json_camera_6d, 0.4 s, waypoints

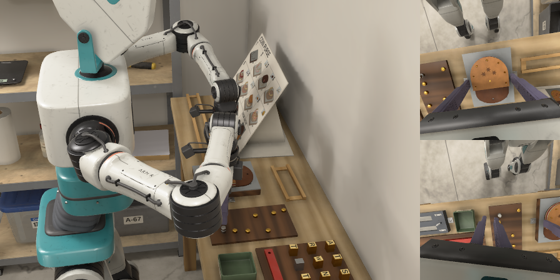R 32 189 1326, 0 85 53, 10 -52 84, 22. L 41 86 1573, 0 85 53, -15 -52 84, 119. Base. Camera 957, 0 -85 -53
{"right": {"position": [0.032, 0.189, 1.326], "rotation": [-0.995, -0.056, 0.088, 0.104, -0.525, 0.845], "gripper": 0.022}, "left": {"position": [0.041, 0.086, 1.573], "rotation": [-0.988, 0.075, -0.131, -0.151, -0.520, 0.840], "gripper": 0.119}, "base": [0.000, 0.000, 0.000]}

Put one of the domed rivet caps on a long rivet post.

{"right": {"position": [0.030, 0.186, 1.335], "rotation": [-0.995, -0.056, 0.088, 0.104, -0.525, 0.845], "gripper": 0.022}, "left": {"position": [0.041, 0.076, 1.569], "rotation": [-0.989, 0.076, -0.131, -0.151, -0.521, 0.840], "gripper": 0.120}, "base": [0.000, 0.000, 0.000]}
